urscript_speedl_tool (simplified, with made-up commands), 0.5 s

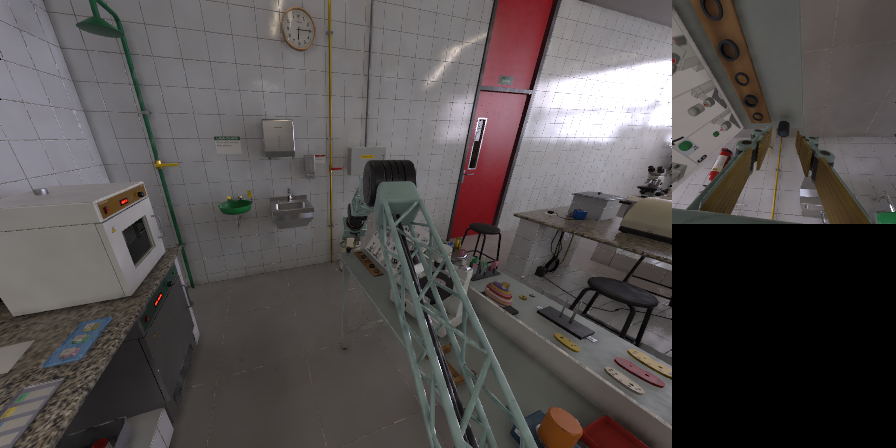R 84 601 1208, -5 79 61, -100 0 -8, 48. Base. Camera 713, 0 37 93, 100 0 0

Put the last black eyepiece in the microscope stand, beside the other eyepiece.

speedl(in_tool([0.000, -0.001, 0.112, 0.00, 0.00, 0.00]), a=5)
rq_move(186)
set_base([0.000, 0.000, 0.000])
